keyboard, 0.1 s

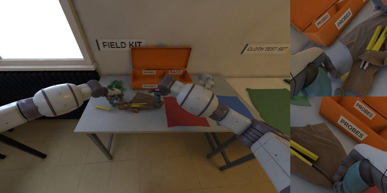R 96 608 517, 1 97 -24, -9 24 97, 0, tips 21 48 152, 29 67 153, 6 67 154. L -217 626 556, 0 100 -1, -50 -1 -86, 14, tips 24 -34 133, 26 -83 136, 9 -54 93. Base. Head 0 45. Camera 1448, 0 71 71, 100 0 0

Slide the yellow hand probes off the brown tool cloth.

L> d2 s1
